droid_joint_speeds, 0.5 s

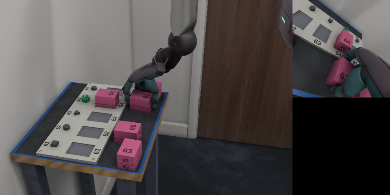R joints 24 79 9 106 -3 -40 -15, 486 -81 9, 0 0 -100, 99 -13 0, 61, tips 15 9 124, 24 85 125, 7 85 125, -10 40 66, -21 39 60. Torso joints 887. Base. Camera 260 761 572, 21 -82 -53, -97 -24 -1

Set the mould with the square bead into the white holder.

[0.00, 0.00, 0.00, 0.00, 0.00, 0.00, 0.00, 0.55, 0.002, 0.023, 0.000, 0.000, -0.009, 0.000, 0.000, -0.009, -0.002, 0.000, 0.000, -0.006, 0.000, 0.000, -0.006, 0.000, 0.000, 0.000, 0.000]
